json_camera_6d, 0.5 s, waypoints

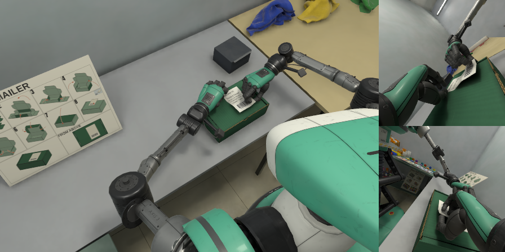R 227 -83 1108, -25 81 54, -80 14 -58, 2, tips 17 35 106, 19 59 106, 7 44 70, -10 41 62, -21 40 56. L 125 -119 1120, 37 -17 91, -41 85 33, 5, tips 17 -38 123, 21 -58 126, 4 -58 125, -12 -58 122, -28 -61 109. Base. Camera 1777, 2 -52 -85
{"right": {"position": [0.227, -0.083, 1.108], "rotation": [0.544, 0.576, -0.610, -0.800, 0.139, -0.583], "gripper": 0.002, "thumb": [0.017, 0.035, 0.106], "index": [0.019, 0.059, 0.106], "middle": [0.007, 0.044, 0.070], "ring": [-0.010, 0.041, 0.062], "little": [-0.021, 0.040, 0.056]}, "left": {"position": [0.125, -0.119, 1.120], "rotation": [0.834, 0.497, -0.240, -0.413, 0.850, 0.326], "gripper": 0.005, "thumb": [0.017, -0.038, 0.123], "index": [0.021, -0.058, 0.126], "middle": [0.004, -0.058, 0.125], "ring": [-0.012, -0.058, 0.122], "little": [-0.028, -0.061, 0.109]}, "base": [0.000, 0.000, 0.000]}

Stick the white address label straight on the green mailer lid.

{"right": {"position": [0.221, -0.084, 1.105], "rotation": [0.544, 0.575, -0.610, -0.800, 0.139, -0.583], "gripper": 0.025, "thumb": [0.016, 0.017, 0.106], "index": [0.016, 0.073, 0.107], "middle": [0.007, 0.044, 0.072], "ring": [-0.010, 0.041, 0.064], "little": [-0.021, 0.040, 0.058]}, "left": {"position": [0.121, -0.114, 1.128], "rotation": [0.835, 0.497, -0.236, -0.419, 0.852, 0.313], "gripper": 0.029, "thumb": [0.008, -0.014, 0.126], "index": [0.021, -0.058, 0.126], "middle": [0.004, -0.058, 0.125], "ring": [-0.013, -0.058, 0.122], "little": [-0.028, -0.061, 0.109]}, "base": [0.000, 0.000, 0.001]}
